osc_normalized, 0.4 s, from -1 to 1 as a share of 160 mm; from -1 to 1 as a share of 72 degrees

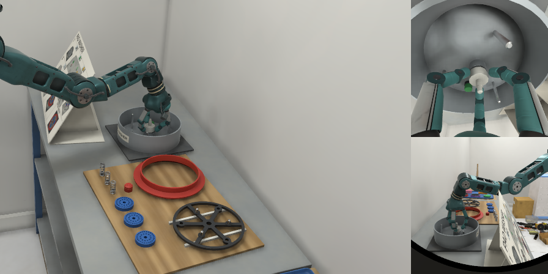R 629 224 59, -9 23 -97, -85 49 19, 41, tips 0 -29 152, 25 15 152, -25 14 152. Base. Camera 75 -1301 945, 40 78 -49, 91 -39 13

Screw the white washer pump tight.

[0.005, -0.001, 0.001, 0.000, -0.003, 0.531, 0.44, 0.000, 0.000, 0.000, 0.000, 0.000, 0.000, 0.000, 0.000, 0.000, 0.000, 0.000, 0.000]
